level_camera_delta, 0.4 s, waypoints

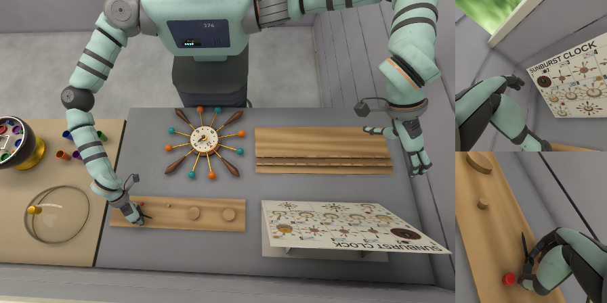R -380 875 81, -1 100 0, 42 0 -91, 4, tips 14 26 90, 15 49 91, 5 36 59. L 339 518 187, 0 100 0, -57 0 82, 81, tips 13 28 92, 18 -107 92, 4 -108 93. Base. Camera 1619, -6 93 36, 100 6 0

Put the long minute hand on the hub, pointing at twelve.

R500493500500500500498t500501500i500498500m500501497 L500500500t500500500i500500500m500500500 B500500500
